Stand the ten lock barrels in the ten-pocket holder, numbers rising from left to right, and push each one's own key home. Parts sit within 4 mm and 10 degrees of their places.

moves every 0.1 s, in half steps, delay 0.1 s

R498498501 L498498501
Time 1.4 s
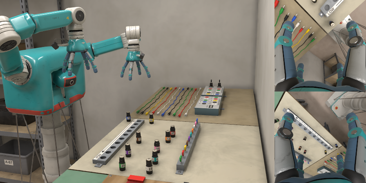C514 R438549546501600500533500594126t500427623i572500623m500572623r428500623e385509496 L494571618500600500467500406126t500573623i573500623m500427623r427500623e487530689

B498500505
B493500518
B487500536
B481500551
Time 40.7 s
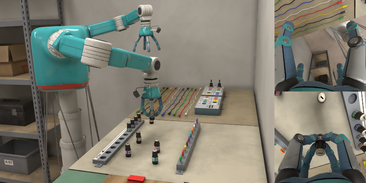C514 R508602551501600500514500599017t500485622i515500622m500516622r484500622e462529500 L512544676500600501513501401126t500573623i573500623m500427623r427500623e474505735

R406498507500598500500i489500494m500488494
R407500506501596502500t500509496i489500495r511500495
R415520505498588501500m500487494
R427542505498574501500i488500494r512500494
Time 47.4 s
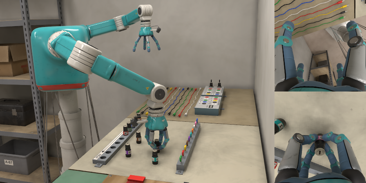C514 R513622513500600500552500585017t500484622i515500622m500514622r485500622e452531495 L512544676500600500513500401126t500573623i573500623m500427623r427500623e474505735

R487396509500520500500r516500492
R473404521500544500500
R456444535500570500500
R447482543500588500500
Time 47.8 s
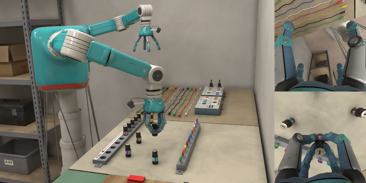C514 R510604515500600500566500575017t500484622i515500622m500514622r485500622e447520493 L512544676500600500513500401126t500573623i573500623m500427623r427500623e474505735

R444496546500594500500
R444498546500596500500
R444498546500596500500
R444496546500596500500
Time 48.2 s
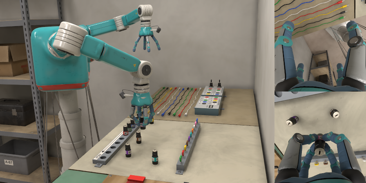C514 R499602524500600500598500519017t500484622i515500622m500514622r485500622e442515491 L512544676500600501513501401126t500573623i573500623m500427623r427500623e474505735

R444498546500596500500
R444498546500596500500
R444498546500594500500
R449510542500590500500
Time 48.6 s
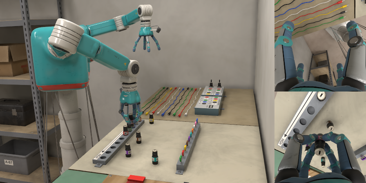C514 R487602534500600500587500451017t500484622i515500622m500514622r485500622e439513491 L512544676500600500513500401126t500573623i573500623m500427623r427500623e474505735

R453534538498582501500e514526501
R465552527498560501500
R483558514500530500500
R493546504
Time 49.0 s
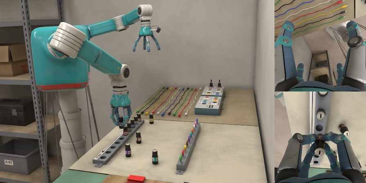C514 R478608542500600500548500412017t500484622i515500622m500514622r485500622e441518491 L512544676500600500513500401126t500573623i573500623m500427623r427500623e474505735

R497520500
R500502500
hold
hold
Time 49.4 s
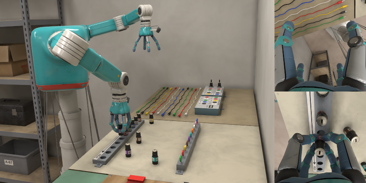C514 R477615543500600500544500410017t500484622i515500622m500514622r485500622e442523491 L512544676500600500513500401126t500573623i573500623m500427623r427500623e474505735

R502508499500492500500i484499492m500485492r516499492
R504520499500484500500
R503522500500486500500
R500518500
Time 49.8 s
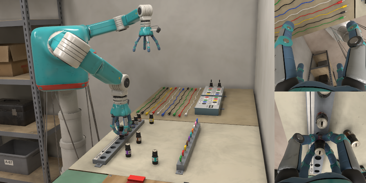C514 R478618543500600500550500413017t500484622i515500622m500515622r485500622e443524491 L512544676500600500513500401126t500573623i573500623m500427623r427500623e474505735

R499516498
R497514500
R500514500
Rt500510495i487499493m500487493r513499493
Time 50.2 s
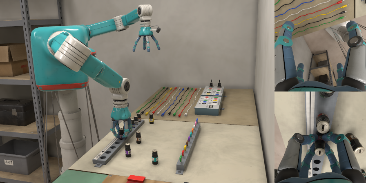C514 R478621542499600500551500414017t500484622i515500622m500515622r485500622e444527492 L512544676500600500513500401126t500573623i573500623m500427623r427500623e474505735

Ri486499493r515499493
Rt500512494i484499492m500485492r516499491
Rt500507496i490499495m500490495r511499495
Rt500502499i497500499m500497499r504500499
R500496500t500499500i501500500m500501500r499500500
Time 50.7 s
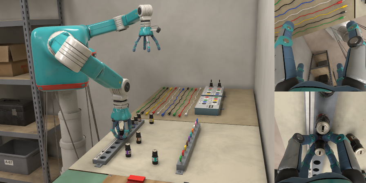C514 R478621542499600500551500414017t500484622i515500622m500515622r485500622e444528492 L512544676500600500513500401126t500573623i573500623m500427623r427500623e474505735

Rt500498500i502500500m500502500r498500500
Rt500497500i503500500m500503500r497500500
Rt500496500i504500500m500504500r496500500
R498496501t500493500i508500500m500508500r492500500
